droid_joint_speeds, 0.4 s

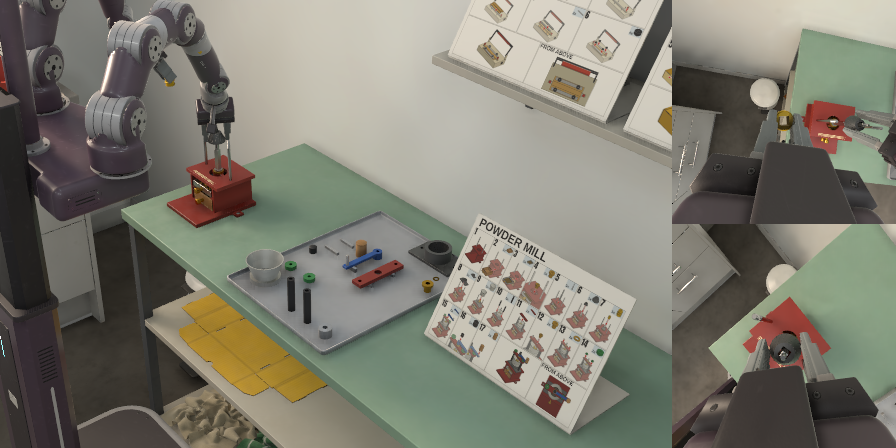R joints -30 39 40 67 47 17 -74, 493 116 1046, 21 37 -91, 87 -49 1, 45. L joints 22 18 22 119 -51 -15 31, 469 304 1158, 54 -1 -84, -1 -100 0, 21. Torso joints 914. Base. Camera -820 -1988 2276, 54 66 -52, 77 -63 0

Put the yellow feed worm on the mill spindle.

[-0.01, 0.09, -0.05, -0.02, -0.05, 0.00, 0.05, 0.62, 0.00, 0.00, 0.00, 0.00, 0.00, 0.00, 0.00, 1.00, 0.000, 0.000, 0.000, 0.000]
